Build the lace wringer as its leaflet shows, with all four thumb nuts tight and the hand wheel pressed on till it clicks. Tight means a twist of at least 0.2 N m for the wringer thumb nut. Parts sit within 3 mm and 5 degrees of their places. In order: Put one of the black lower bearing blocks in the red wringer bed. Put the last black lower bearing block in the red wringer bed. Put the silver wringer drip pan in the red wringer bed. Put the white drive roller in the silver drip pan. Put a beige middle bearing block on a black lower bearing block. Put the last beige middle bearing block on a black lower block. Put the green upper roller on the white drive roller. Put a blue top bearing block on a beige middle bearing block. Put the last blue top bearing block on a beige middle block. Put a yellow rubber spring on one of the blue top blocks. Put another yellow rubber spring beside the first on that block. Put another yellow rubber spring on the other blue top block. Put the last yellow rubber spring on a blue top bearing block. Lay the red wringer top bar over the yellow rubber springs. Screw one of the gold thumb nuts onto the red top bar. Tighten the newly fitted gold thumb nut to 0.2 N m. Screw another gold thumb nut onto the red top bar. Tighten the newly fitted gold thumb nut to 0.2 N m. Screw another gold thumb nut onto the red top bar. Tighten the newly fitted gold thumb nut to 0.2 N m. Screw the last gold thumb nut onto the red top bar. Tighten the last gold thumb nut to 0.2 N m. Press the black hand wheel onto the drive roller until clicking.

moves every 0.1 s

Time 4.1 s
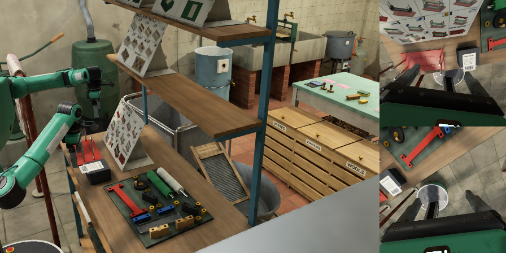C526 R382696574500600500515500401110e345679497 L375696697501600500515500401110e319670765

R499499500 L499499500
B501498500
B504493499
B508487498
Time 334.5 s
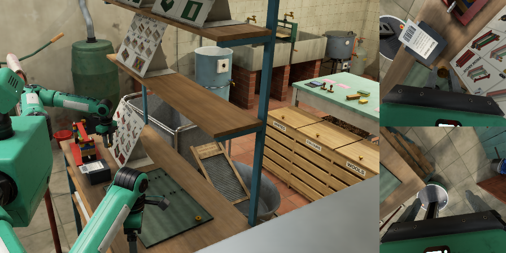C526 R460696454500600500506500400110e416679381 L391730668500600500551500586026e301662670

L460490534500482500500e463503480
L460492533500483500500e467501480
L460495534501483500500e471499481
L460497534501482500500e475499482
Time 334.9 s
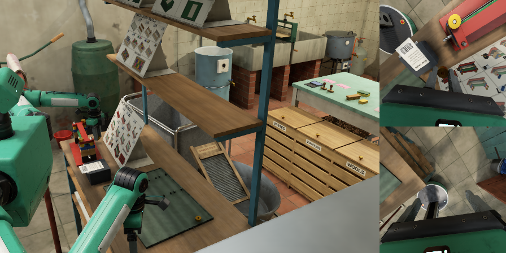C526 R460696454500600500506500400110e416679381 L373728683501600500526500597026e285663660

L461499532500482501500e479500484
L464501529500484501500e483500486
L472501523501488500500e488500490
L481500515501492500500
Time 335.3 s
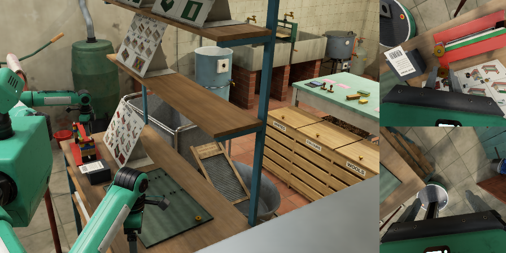C526 R460695454500600500506500400110e416679381 L359728695501600500504500600026e277663654

L490499507500496500500
hold
L499499499
hold
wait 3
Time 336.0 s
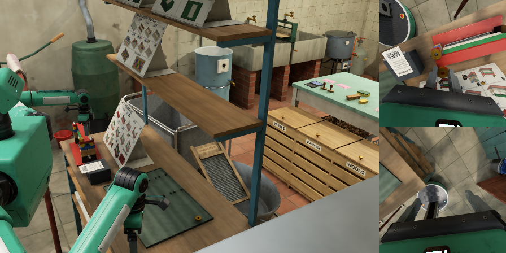C526 R460696454500600500506500400110e416679381 L357729696501600499502501600026e276663653

L499499498
hold
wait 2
L500499499
L502500500
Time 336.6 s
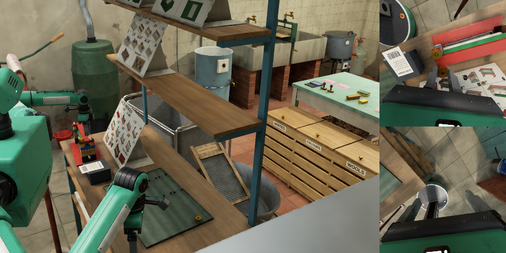C526 R460696454500600500506500400110e416679381 L357729696501600499502501600026e276663653

L504501500
L505501500
L504501499501500500500
L504501499
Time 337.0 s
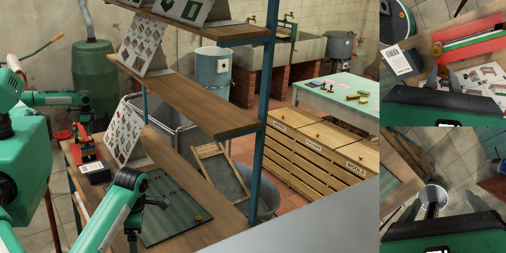C526 R460696454500600500506500400110e416679381 L360730696500600500502500600026e277663654

L504501499
L502502500
L500504500
L499505499
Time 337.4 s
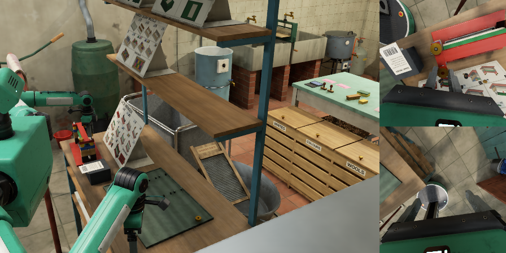C526 R460696454500600500506500400110e416679381 L361731697500600500502500600026e279663655

L499504499
L499504499
L499505499
L499504499
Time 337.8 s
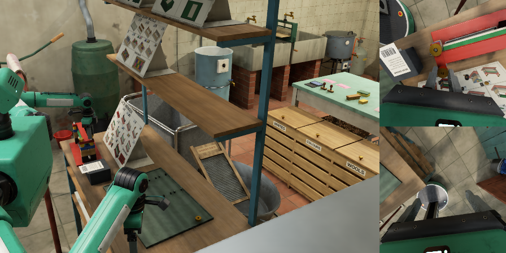C526 R460696454500600500506500400110e416679381 L361734696500600500502500600026e279663656

L499504499e502504501
hold
L499499499
hold
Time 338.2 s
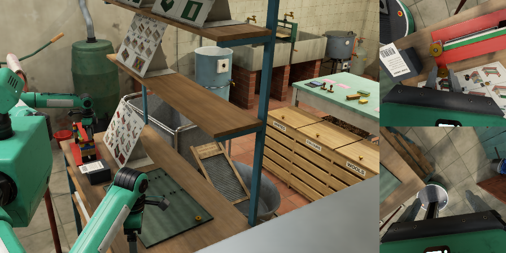C526 R460696454500600500506500400110e416679381 L361734696500600500502500600026e279664656

hold
hold
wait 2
L498500500500522500500
L498500500500544500500
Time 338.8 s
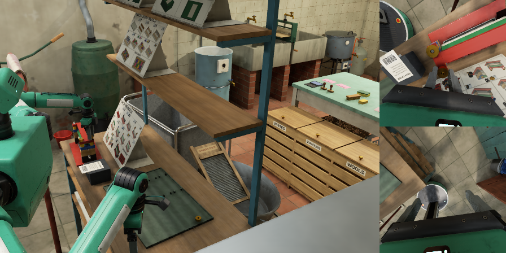C526 R460696454500600500506500400110e416679381 L361734696500600500516500599026e279663656

L498501500500551500500e501497501
L498501500500551500500
L498501500500551500500e501499501
L498501500500552500500
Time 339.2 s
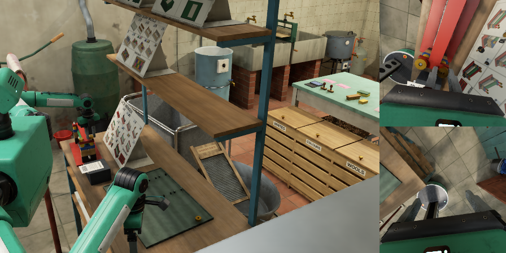C526 R460696454500600500506500400110e416679381 L361734696500600500586500551026e279662656

L499501500500552500500e501499501
L499501500500551500500
L499501500500551499500e500499500
L499501500500552500500
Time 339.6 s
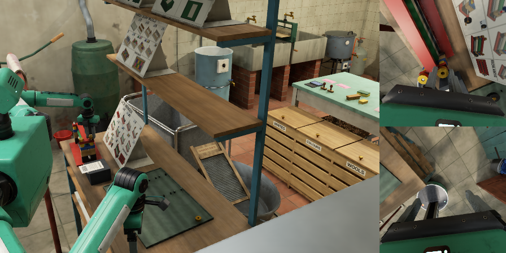C526 R460696454500600500506500400110e416679381 L361734696500600500597500474026e279661656

L499501500500552500500e501499501
L499501500500551500500
L499501500500551500500e501501501
L499501500500552500500
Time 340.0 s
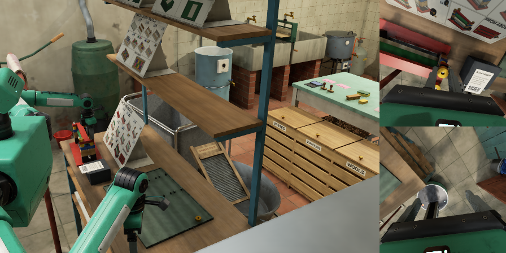C526 R460696454500600500506500400110e416679381 L361734696500600500550500413026e280660656

L499501500500552500500
L499501500500552500500e501500501
L499501500500551500500
L499501499499551499500e500500500
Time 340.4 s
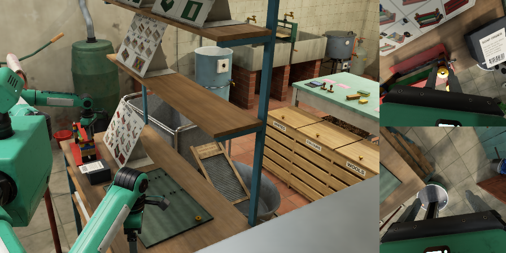C526 R460696454500600500506500400110e416679381 L361734696500600500473501404026e280659656

L499501499500552500500
L499501499500551500500e501500501
L499501499500552500500
L499501499500552500500e501499501
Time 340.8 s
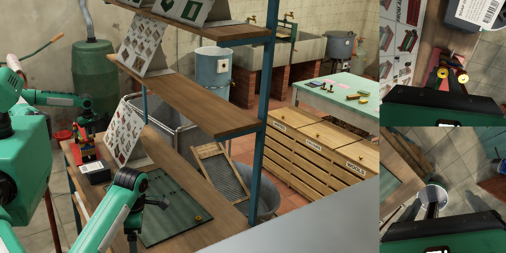C526 R460696454500600500506500400110e416679381 L361735697500600501412501452026e280658656

L499501499499552500500
L499501499499551500500e501500501
L499501499500551500500
L499501499500552500500e500500500
